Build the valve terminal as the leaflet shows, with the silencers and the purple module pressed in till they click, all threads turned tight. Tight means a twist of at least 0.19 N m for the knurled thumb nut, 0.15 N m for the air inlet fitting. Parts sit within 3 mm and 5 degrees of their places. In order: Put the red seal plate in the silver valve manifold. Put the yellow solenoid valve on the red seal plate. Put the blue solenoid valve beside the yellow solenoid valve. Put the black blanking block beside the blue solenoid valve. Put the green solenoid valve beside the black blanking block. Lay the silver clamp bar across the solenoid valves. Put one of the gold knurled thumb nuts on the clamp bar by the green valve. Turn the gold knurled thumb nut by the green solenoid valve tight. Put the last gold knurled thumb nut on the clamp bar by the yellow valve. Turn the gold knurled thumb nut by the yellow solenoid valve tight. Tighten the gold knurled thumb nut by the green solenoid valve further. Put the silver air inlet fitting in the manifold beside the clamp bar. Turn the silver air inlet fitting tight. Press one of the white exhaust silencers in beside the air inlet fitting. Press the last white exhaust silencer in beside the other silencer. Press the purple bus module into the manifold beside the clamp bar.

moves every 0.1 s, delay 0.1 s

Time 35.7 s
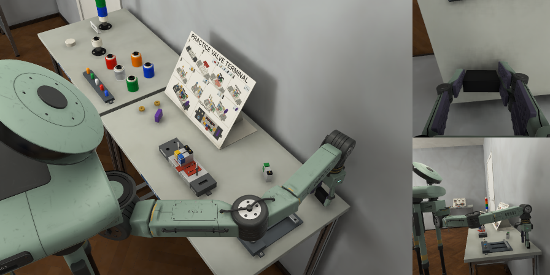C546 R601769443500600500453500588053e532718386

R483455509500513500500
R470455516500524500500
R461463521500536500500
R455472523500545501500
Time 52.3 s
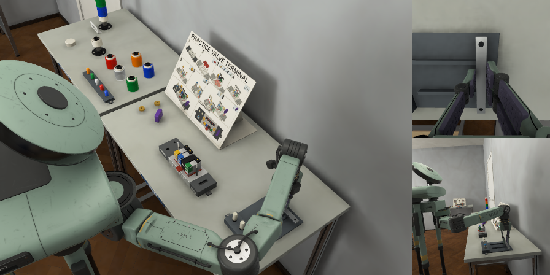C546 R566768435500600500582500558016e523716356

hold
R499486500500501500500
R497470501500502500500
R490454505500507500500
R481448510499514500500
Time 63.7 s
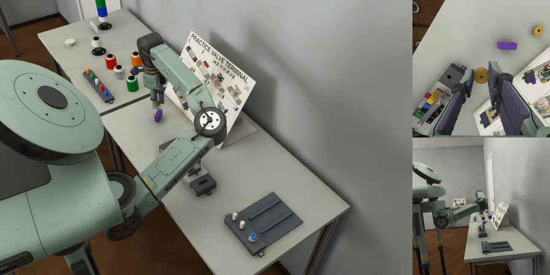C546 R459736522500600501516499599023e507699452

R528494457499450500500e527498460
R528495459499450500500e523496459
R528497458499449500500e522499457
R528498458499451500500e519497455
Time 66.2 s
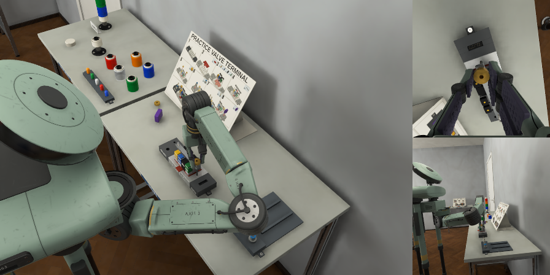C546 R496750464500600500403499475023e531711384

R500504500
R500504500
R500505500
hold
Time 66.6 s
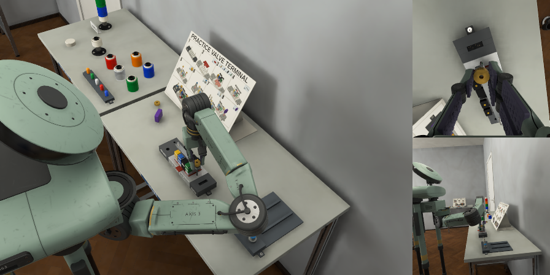C546 R496751464500600500403500475023e531712384

hold
R500501500500524500500
R500501500500549500500
R500501500500563500500
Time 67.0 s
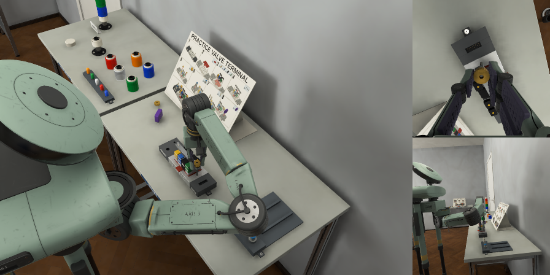C546 R496752464500600500400500496023e531711384

R500501500500563500500e491471491
R500501500500563500500
R500501500500562500500
R500501500500562500500e494484497
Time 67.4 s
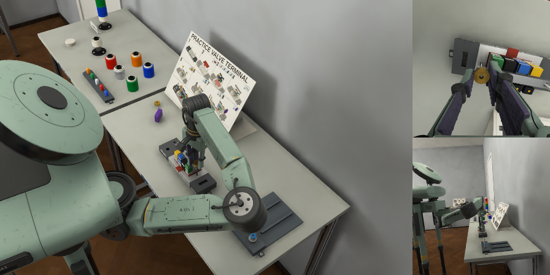C546 R496752464500600500435500576023e527700380

R500501500500562500500e496490499
R500501500500561500500e499499502
R500501500500563500500e501504502
R500501500500561500500e500501501
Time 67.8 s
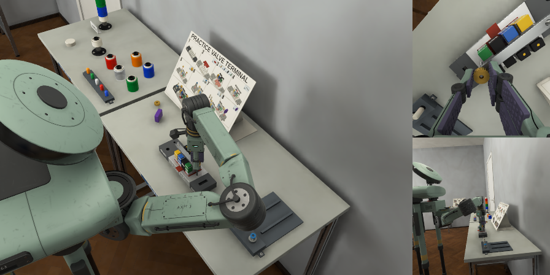C546 R496752464500600500518500598023e526695379

R500501500500562500500e501503502
R500501500500563500500e500500500
R500501500500563500500e500500501
R500501500500563500500e499498501
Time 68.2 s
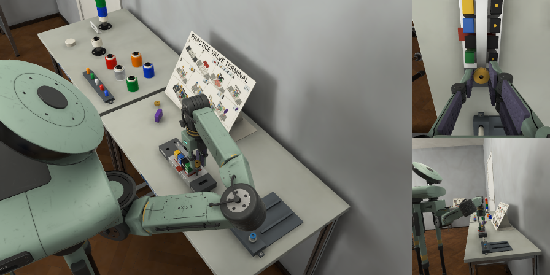C546 R496752465500600500588500547023e526696379

R500501500500562500500e500500501
R500501500500563500500e501502501
R500501500500563500500e499498500
R500501500500562500500e500500500
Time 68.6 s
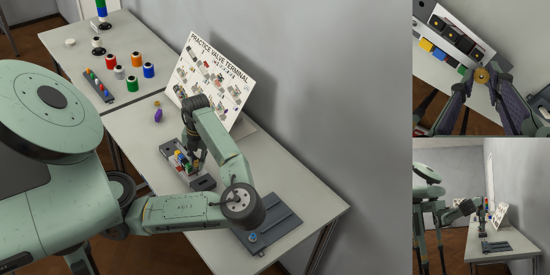C546 R496752465500600500592500462023e526695379

R500501500500563500500e499498501
R500501500500563501500e500501500
R500501500500563500500e502505500
R500501500500562500500e501502500
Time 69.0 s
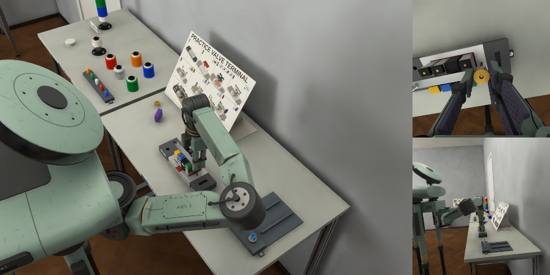C546 R496752465500600500527500404023e526694379

R500501500500561500500e501502500
R500501500500563500500
R500501500500558500500e492482497
R500501500500537500500
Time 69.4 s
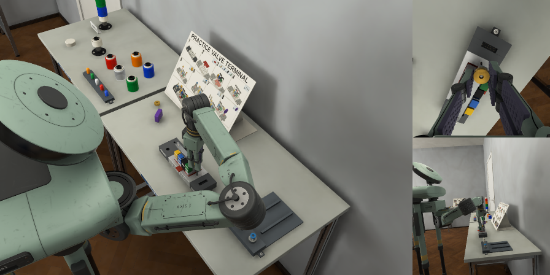C546 R496752465500600500442500418023e525694379

R500501500500514500500
hold
hold
R500500500500500500500
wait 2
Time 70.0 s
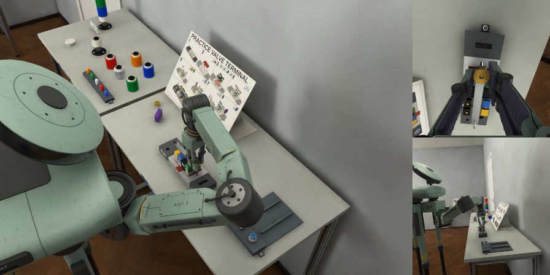C546 R496752465500600500425500433023e523690378

hold
R500500500500475500510
R500501500500451500508
R500501500500440500500e513530506
R500501500500440500500
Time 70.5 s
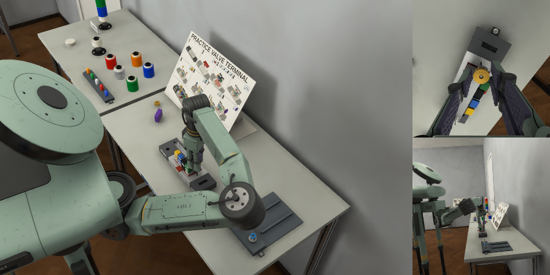C546 R496752464500600500461500408031e525694379

R500500500500440500500
R499500500500440500500
R500500500500440500500e503510503
R500501500500440500500e500501501
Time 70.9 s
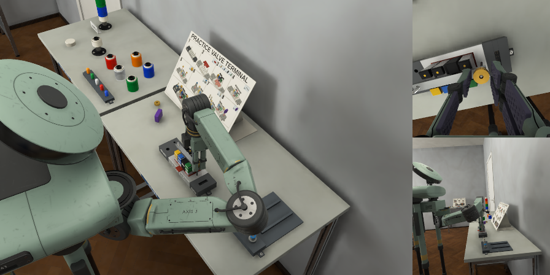C546 R496752465500600500544500410031e529705382

R500500500500440500500e499497500
R500500500500440500500e501503501
R500500500500441500500e500500500
R500500500500440500500e500500500
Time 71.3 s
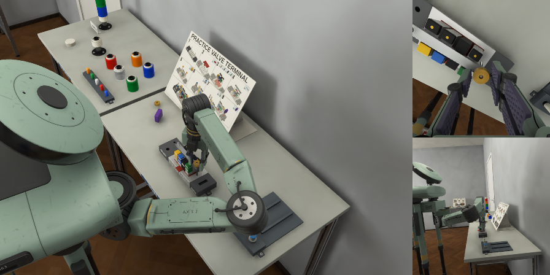C546 R496752464500600500597500475031e530706382

R500500500500441500500e500499499
R500500500500440500500e499496499
R500500500500439500500e500499499
R500500499500441500500e500500499
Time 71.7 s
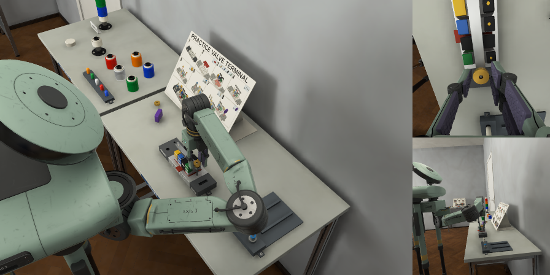C546 R496752465500600500582500557031e529705382

R500500500500441500500e501503500
R500500500500440500500e500500499
R500500500500439500500e500501500
R500500500500440500500e500499499
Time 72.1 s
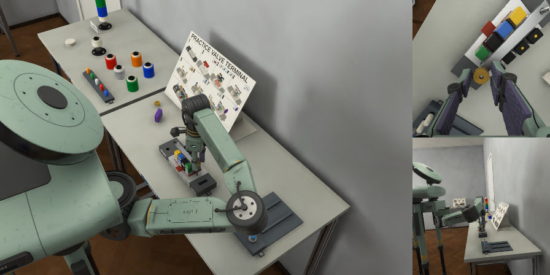C546 R496752464500600500512500599031e529706382

R500500500500440500500e501503501
R500500500500441500500e500500500
R500500500500439500500e500501501
R501500500500440500500e498495500
